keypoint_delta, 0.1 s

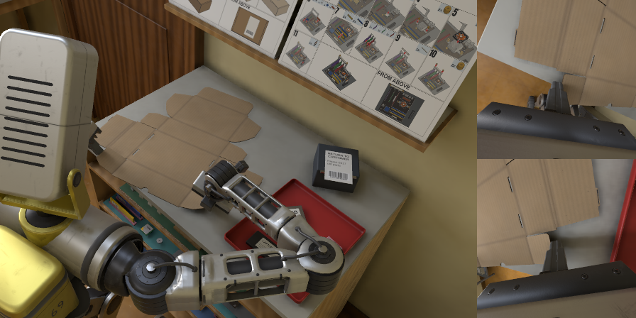R -8 903 694, -11 93 36, 85 27 -44, 0. L -346 903 868, 36 92 12, 85 -28 -44, 0. Base. Camera 929, 5 72 69, 100 -7 0

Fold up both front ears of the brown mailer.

R511495499468488507466494508 L493495510524488476525493475 B500500500
